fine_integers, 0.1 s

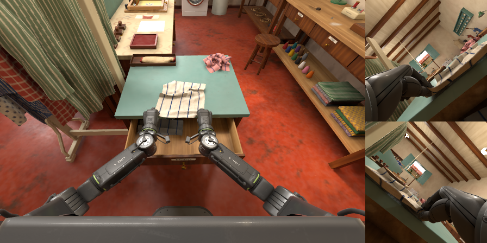R 568 -83 822, 74 1 -67, 67 1 74, 0, tips 14 31 106, 21 41 105, 6 39 106, -8 36 47, -18 35 43. L 567 129 825, 74 1 -68, -68 -1 -74, 0, tips 10 -37 105, 22 -39 105, 4 -43 106, -8 -36 47, -18 -35 43. Base. Head 0 54. Camera 126 0 1380, 58 0 -81, 0 -100 0
56788,-8315,82250,17177,17475,7717,0,1390,3123,10589,2080,4109,10527,609,3922,10613,-810,3583,4677,-1820,3490,4259,56685,12866,82468,-17415,17177,-7554,0,1032,-3663,10520,2208,-3943,10464,372,-4284,10575,-845,-3572,4678,-1824,-3523,4276,0,0,0,3,9504

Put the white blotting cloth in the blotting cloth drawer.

56597,-8460,84277,17382,17686,7468,0,1455,5234,9788,1685,3104,10144,428,2935,10073,-819,3568,4685,-1762,3415,4319,56451,12577,84480,-17624,17386,-7313,0,1499,-5799,9683,1730,-3070,10095,460,-3304,10029,-852,-3622,4665,-1781,-3488,4277,-11,-1,-1,24,9499
